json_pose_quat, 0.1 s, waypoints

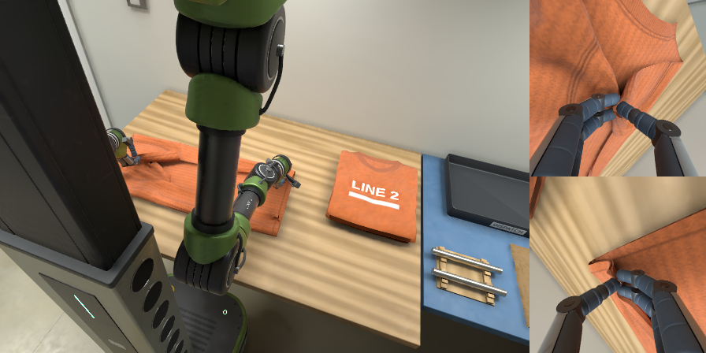R 444 -235 41, 55 1 -84, -79 33 -51, 0, tips 0 -5 142, 12 7 144, -12 6 144. L 313 254 72, 47 1 -88, 79 43 43, 0, tips 0 7 142, 12 -6 144, -12 -7 144. Base. Camera -317 -394 843, 67 19 -72, 33 -94 6
{"right": {"position": [0.444, -0.235, 0.041], "rotation": [0.234, -0.556, 0.781, -0.162], "gripper": 0.000, "thumb": [0.000, -0.005, 0.142], "index": [0.012, 0.007, 0.144], "middle": [-0.012, 0.006, 0.144]}, "left": {"position": [0.313, 0.254, 0.072], "rotation": [0.205, 0.518, 0.820, 0.133], "gripper": 0.000, "thumb": [0.000, 0.007, 0.142], "index": [0.012, -0.006, 0.144], "middle": [-0.012, -0.007, 0.144]}, "base": [0.000, 0.000, 0.000]}

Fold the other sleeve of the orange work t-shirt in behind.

{"right": {"position": [0.432, -0.238, 0.034], "rotation": [0.226, -0.557, 0.783, -0.158], "gripper": 0.001, "thumb": [0.000, 0.009, 0.134], "index": [0.012, -0.004, 0.139], "middle": [-0.012, -0.005, 0.139]}, "left": {"position": [0.300, 0.260, 0.056], "rotation": [0.173, 0.522, 0.827, 0.114], "thumb": [0.000, -0.006, 0.135], "index": [0.012, 0.005, 0.139], "middle": [-0.012, 0.004, 0.139]}}
